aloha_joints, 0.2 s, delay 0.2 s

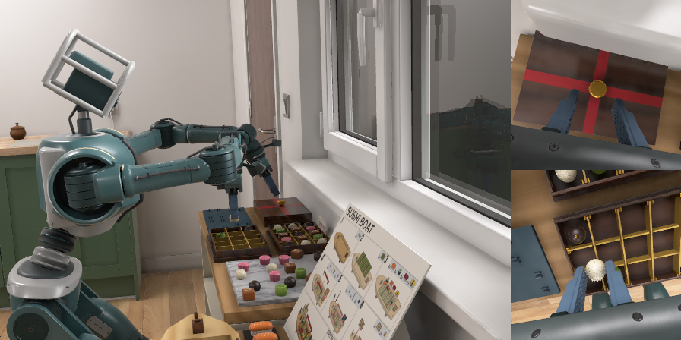R joints 95 -1 -88 82 94 -93 82, 417 88 82, 0 -1 -100, 1 -100 1, 27. L joints 100 58 -99 93 80 -69 37, 576 333 90, 42 1 -91, 1 -100 0, 46. Torso joints 275. Base. Camera 249 -1777 544, 12 98 -18, 99 -13 -5
[1.747, 1.014, -1.724, 1.615, 1.402, -1.211, 0.649, 0.42, 1.652, -0.012, -1.539, 1.426, 1.648, -1.621, 1.431, 0.24, 0.275, 0.000, 0.000, 0.000]

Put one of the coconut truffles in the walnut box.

[1.746, 1.015, -1.725, 1.615, 1.402, -1.209, 0.649, 0.42, 1.621, -0.072, -1.561, 1.370, 1.615, -1.591, 1.431, 0.24, 0.276, 0.000, 0.000, 0.000]
